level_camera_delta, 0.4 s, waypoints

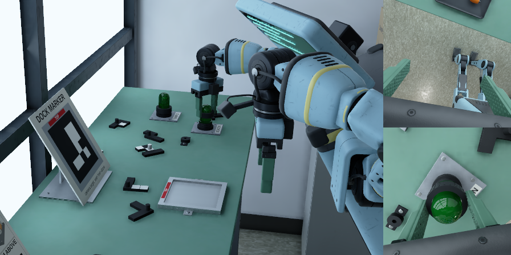R 77 783 2111, 0 100 0, 77 0 64, 57. L 159 529 1101, 0 100 0, 6 0 100, 110. Base. Camera 849, 1 37 93, 100 -3 0

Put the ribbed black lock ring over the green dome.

R500522500500500500490 L500500500 B500500500
